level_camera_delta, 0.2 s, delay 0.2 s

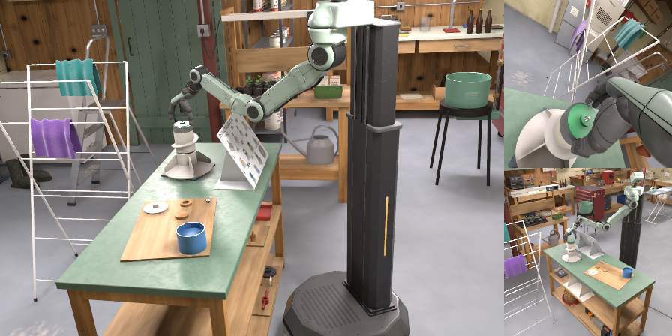R -384 715 2313, 0 100 0, -83 0 56, 89, tips 19 2 149, 31 110 150, 8 111 150, -14 51 73. Base. Camera 982, -3 39 92, 100 7 0

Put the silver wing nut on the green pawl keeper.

R500458500500500500499t500500500i500500500m500499500r501497507 B500500500
